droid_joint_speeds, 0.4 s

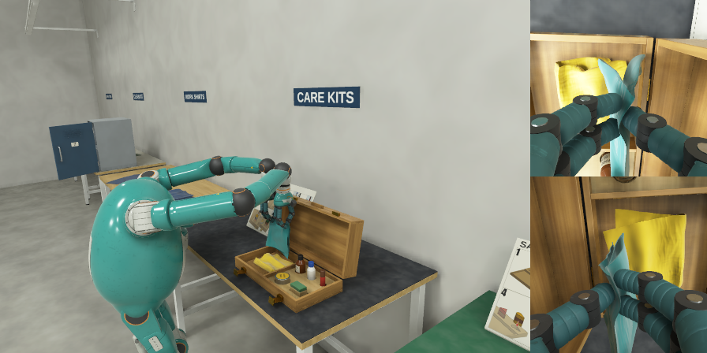R joints 98 44 -69 71 -84 95 31, 555 -125 200, 2 4 -100, -95 -30 -3, 0, tips 0 -11 146, 12 5 147, -12 4 147. L joints 107 23 -75 61 -81 92 77, 525 -38 202, 3 -3 -100, 96 28 2, 0, tips 0 11 146, 12 -5 146, -12 -4 148. Torso joints 485. Base. Camera 91 -1500 775, 26 93 -24, 96 -28 -4

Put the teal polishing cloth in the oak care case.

[-0.02, 0.03, 0.01, -0.06, 0.00, -0.01, -0.12, 1.00, 0.000, 0.000, 0.000, 0.000, 0.000, 0.000, 0.000, 0.000, 0.000, 0.03, -0.13, 0.00, -0.21, -0.01, 0.00, -0.07, 1.00, 0.000, 0.000, 0.000, 0.000, 0.000, 0.000, 0.000, 0.000, 0.000, 0.000, 0.000, 0.000, 0.000]
